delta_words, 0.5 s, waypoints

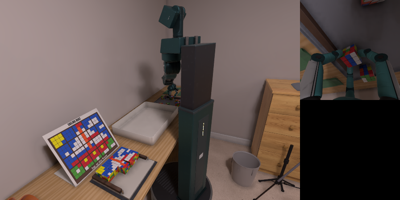R 207 622 1599, -1 99 13, -100 0 -6, 46, tips 0 -30 152, 27 16 152, -28 16 153. Base. Camera 1443, -3 38 93, 100 7 0

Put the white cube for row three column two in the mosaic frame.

R up 27 away 1 close 16t500512495i485491494m516491493 B500500500
